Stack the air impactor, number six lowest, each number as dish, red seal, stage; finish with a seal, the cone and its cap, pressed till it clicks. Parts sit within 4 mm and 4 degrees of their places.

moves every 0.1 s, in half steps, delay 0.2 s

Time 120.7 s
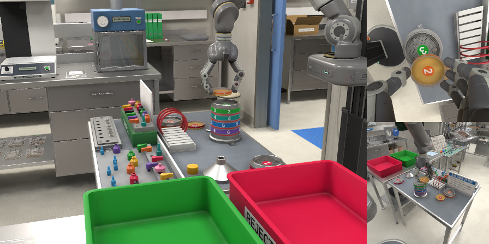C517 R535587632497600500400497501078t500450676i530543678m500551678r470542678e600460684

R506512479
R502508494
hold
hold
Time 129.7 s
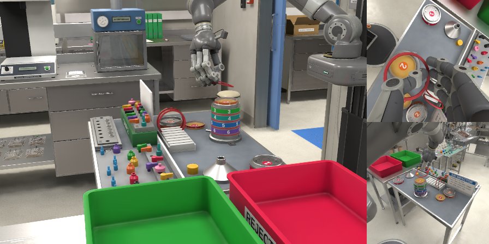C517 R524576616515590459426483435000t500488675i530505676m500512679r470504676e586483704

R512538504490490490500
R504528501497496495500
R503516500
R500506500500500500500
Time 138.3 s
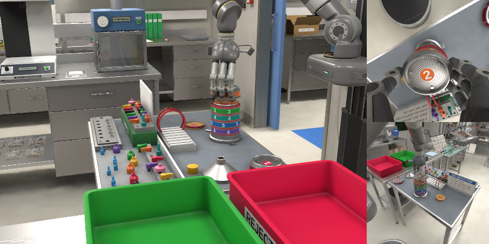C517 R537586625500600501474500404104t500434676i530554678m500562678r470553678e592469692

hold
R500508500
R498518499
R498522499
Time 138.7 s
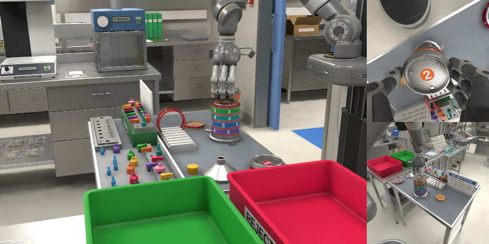C517 R538588624500600500474500403104t500434676i530554678m500562678r470553678e591470692

R498522499t500511501i500495500m500491501r500496500
R500518500t500504500i500498500m500497500r500499500
R502510501t500499500i500501500m500501500r500501500
R502504501t500498500i500502500m500502500r500502500
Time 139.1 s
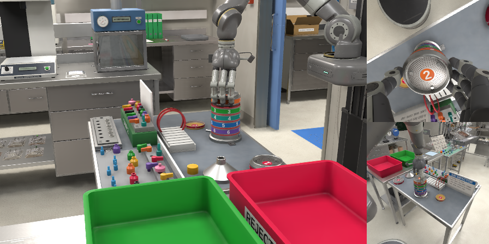C517 R537593624500600500474500403105t500434676i530554678m500562678r470553678e589472691

Rt500497500i500503500m500503500r500504500
Rt500496500i500504500m500504500r500505500
Rt500492500i500515500m500510500r500515500
Rt500496500i500513500m500506500r500513500
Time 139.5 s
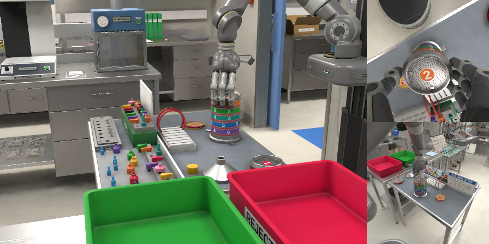C517 R538594624500600500474500403109t500432676i530556678m500564678r470555678e588473691

Rt500499500m500502500
hold
R500498500
R500490500
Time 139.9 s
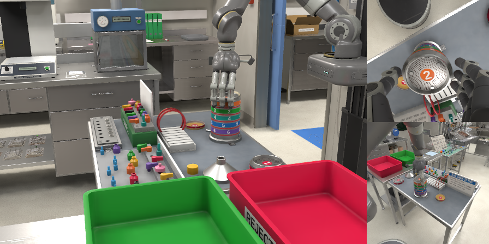C517 R538594624500600500474500403120t500428676i530569678m500571678r470569678e588473691

R500478500
R499460502
R495448509500502500500e525480507
R485448526500506500500e526484515
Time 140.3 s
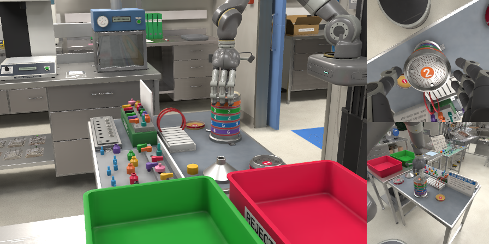C517 R538591624500600500474500403119t500428676i530569678m500570678r470570678e589472691

R471456546500512500500
R456474565500518500500
R447494578498520499500t500505500i500496500m500496500r500496500
R444518581498522499500t500512500i500489500m500488500r500489500
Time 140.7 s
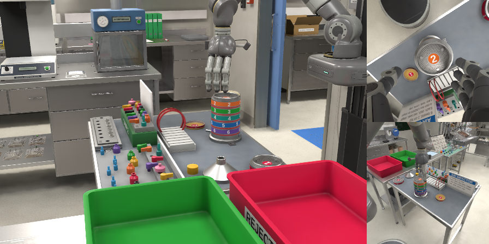C517 R533580631499600500468500405119t500428676i530569678m500570678r470570678e595468694

R445540579500524500500t500506500i500498500m500497500r500498500e482534529
R448556569500522503500t500499500i500498500m500498500r500498500e473542527
R453568560500522503500t500504500i500496500m500495500r500495500e469546524
R462580549499522502500t500501500i500496500m500495500r500496500
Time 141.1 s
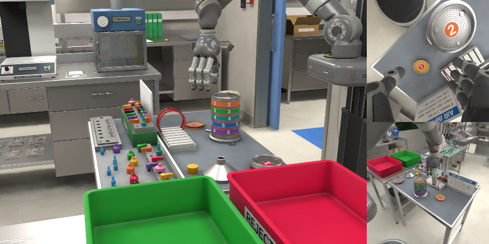C517 R521586648500600499452499412105t500435676i530564678m500564678r470564678e594472700

R466588540499522502500t500503500i500495500m500495500r500495500
R474594530500522503500t500503500m500498500
R480596520500522503500e464556507
R486586512500516503500m500498500r500498500e469552506
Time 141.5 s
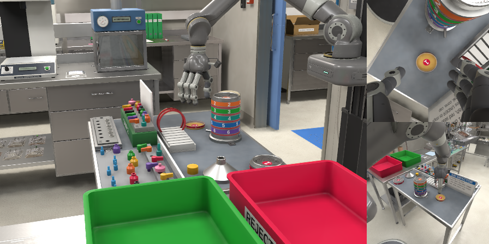C517 R512603659499600498438498422100t500436676i530559678m500559678r470559678e586483704

R492570507500510503500t500511500i500494500m500493500r500494500
R499548502499506502500t500502500i500499500m500499500r500499500
R500530500i500501500m500502500r500502500
R500514500r500503500
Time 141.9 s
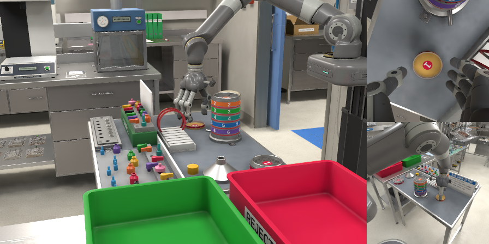C517 R509621661499600498429498429090t500442676i530556678m500555678r470555678e579494705

R500504500502500501500
hold
R501498498
hold
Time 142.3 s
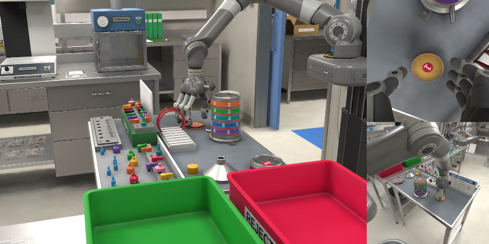C517 R509624661498600498429498430094t500440676i530558678m500558678r470558678e578496705

hold
R500508500
R500516500
R500520500
R498518499t500505500i500496500m500496500r500496500
